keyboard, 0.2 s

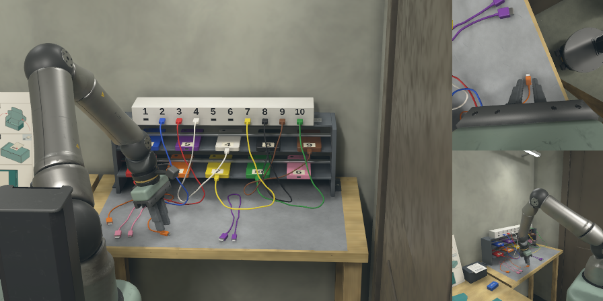R -192 945 1691, 24 97 -6, -42 5 -91, 19. Camera 978, -1 40 91, 100 3 0

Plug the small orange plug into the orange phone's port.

> a1 f11 s1 i2
